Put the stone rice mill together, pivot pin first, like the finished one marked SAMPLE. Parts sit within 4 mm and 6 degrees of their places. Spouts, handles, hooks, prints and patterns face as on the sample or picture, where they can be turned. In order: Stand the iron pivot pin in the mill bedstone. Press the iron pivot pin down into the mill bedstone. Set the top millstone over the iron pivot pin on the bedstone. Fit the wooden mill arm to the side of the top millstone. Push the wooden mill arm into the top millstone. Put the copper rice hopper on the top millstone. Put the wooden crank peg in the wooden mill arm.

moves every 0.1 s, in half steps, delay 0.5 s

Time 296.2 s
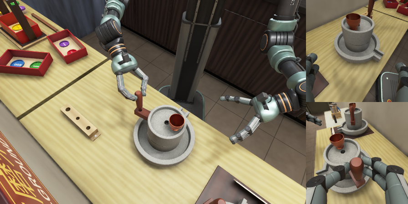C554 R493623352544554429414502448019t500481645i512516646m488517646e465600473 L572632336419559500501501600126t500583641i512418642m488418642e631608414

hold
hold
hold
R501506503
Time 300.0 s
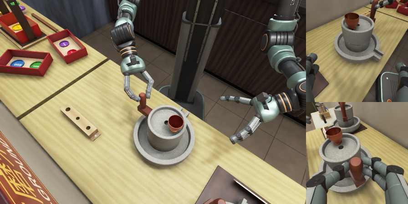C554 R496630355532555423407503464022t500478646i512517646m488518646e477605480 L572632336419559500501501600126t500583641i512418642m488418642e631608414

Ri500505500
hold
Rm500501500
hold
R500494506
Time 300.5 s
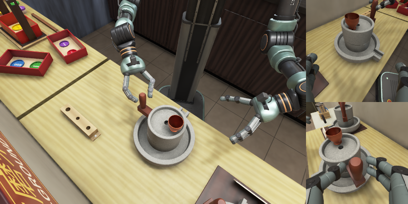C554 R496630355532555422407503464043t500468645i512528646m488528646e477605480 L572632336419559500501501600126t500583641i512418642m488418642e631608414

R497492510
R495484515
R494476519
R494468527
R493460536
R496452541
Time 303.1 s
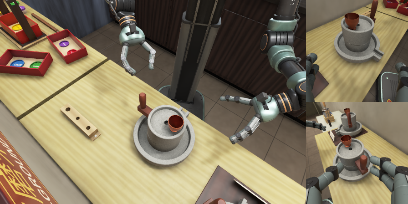C554 R496611371532555422407503464050t500466646i512532646m488533647e439567485 L572632336419559500501501600126t500583641i512418642m488418642e631608414

hold
hold
hold
hold
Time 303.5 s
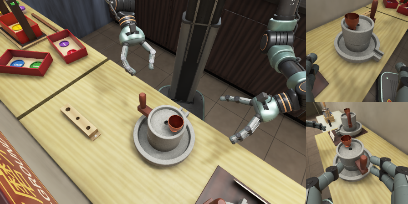C554 R496611371532555422407503464050t500466646i512532646m488533647e439567485 L572632336419559500501501600126t500583641i512418642m488418642e631608414

done
